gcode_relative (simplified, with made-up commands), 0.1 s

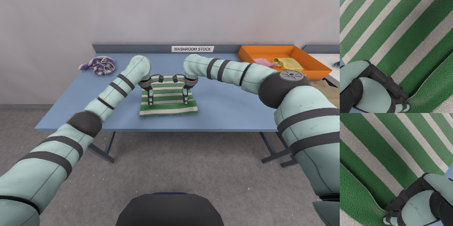R 601 -85 835, -56 -4 -83, 83 5 -56, 0, tips 12 29 105, 18 40 105, 4 40 106. L 592 99 836, -56 -4 -83, -83 -5 56, 0, tips 13 -29 105, 18 -42 105, 4 -36 102. Base. Head 0 40. Camera 191 0 1281, 60 0 -80, 0 -100 0

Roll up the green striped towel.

T1 M100 (thumb) -2.0 -19.0 13.0
T1 M100 (index) 2.0 17.0 9.0
T1 M100 (middle) -1.0 14.0 5.0
T2 M100 (thumb) -3.0 18.0 12.0
T2 M100 (index) 3.0 -17.0 10.0
T2 M100 (middle) -1.0 -12.0 4.0
